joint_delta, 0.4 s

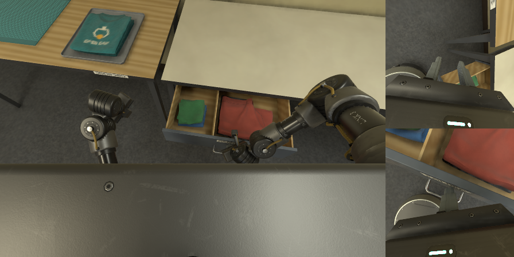R joints 61 23 -141 109 -5 -68 116, 356 -178 92, 48 6 -88, 40 -90 15, 0. L joints 3 -5 14 118 -33 -95 72, 477 288 238, 42 7 -91, 75 -58 30, 40. Torso joints 815. Base. Head 0 66. Camera 109 1 867, 41 0 -91, 0 -100 0

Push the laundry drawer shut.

R479540547466574518403500 E501500
